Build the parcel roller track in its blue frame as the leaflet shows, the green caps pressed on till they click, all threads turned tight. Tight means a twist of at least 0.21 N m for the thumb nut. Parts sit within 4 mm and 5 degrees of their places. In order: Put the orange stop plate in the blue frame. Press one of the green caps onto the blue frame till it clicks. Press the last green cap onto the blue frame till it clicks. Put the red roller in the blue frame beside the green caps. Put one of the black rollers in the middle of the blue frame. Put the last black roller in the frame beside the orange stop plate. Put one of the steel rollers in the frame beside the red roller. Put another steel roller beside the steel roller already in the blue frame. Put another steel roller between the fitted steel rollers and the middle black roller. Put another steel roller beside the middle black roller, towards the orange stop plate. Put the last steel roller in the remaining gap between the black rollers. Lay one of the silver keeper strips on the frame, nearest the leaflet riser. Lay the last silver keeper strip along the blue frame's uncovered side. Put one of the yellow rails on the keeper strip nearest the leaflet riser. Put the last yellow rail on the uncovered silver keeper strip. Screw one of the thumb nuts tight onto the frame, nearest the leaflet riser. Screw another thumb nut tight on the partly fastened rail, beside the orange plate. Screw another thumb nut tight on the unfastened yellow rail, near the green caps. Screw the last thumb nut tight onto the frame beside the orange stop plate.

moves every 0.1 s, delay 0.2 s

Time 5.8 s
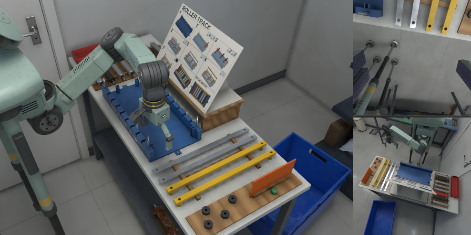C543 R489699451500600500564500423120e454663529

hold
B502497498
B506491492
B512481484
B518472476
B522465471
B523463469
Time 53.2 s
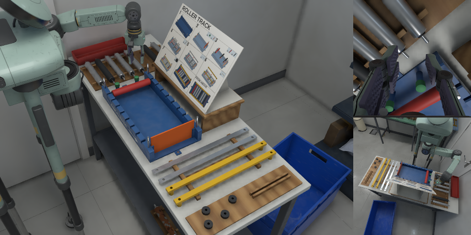C543 R460737618500600500599500485040e372687600

R514499535501481500500
R515500536501481499500
R517500536501481499500
R517501537501481500500
R517502536501482500500
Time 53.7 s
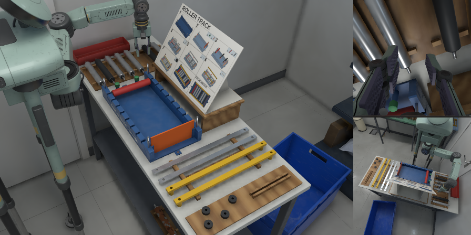C543 R467737636500600499598500519040e383687603

R516506534501483500500
R513512529501485500500
R511518523501488500500
R507519514501493499500
R503517506
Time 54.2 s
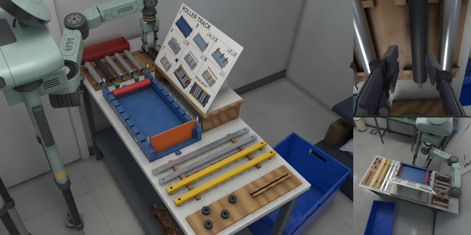C543 R474741653499600499588501547040e398689605

R500510501
R500504500501500500500
hold
hold
R500508500
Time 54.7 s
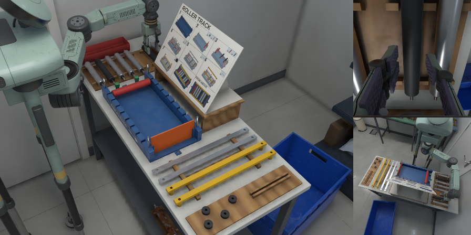C543 R476746656500600500586500551040e401692606

R500515500
R499519500
R500515500
R500511500
R500507500
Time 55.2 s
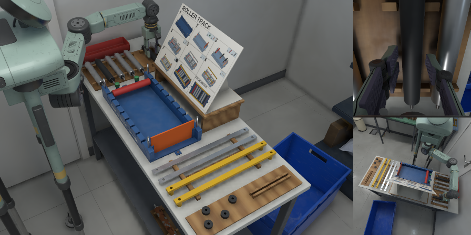C543 R476752656500600500586500551040e400694607

R500504500
hold
R500500500
R500499500500500500480
hold
R500500500
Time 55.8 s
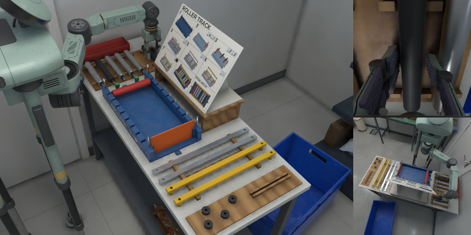C543 R476755656500600500586500551040e400696607

hold
hold
hold
hold
hold
